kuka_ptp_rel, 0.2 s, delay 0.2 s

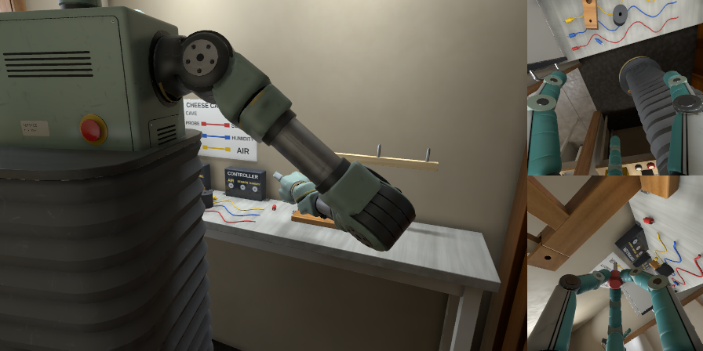R joints -18 52 -13 116 -59 -7 -4, 463 -297 991, 91 39 -13, -41 85 -33, 16, tips 0 -16 146, 14 8 146, -14 8 145. L joints 105 34 -84 111 -116 123 -54, 432 134 1217, 0 0 -100, 0 -100 0, 142, tips 0 82 147, 71 -41 147, -71 -41 147. Torso joints 490. Base. Camera -507 -409 1296, 94 18 -28, 18 -98 -1

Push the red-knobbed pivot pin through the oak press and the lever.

R: PTP_REL {A1 0.41, A2 -2.95, A3 -1.00, A4 3.49, A5 6.44, A6 -11.55, A7 -3.57}
R: GRIP(1.1)
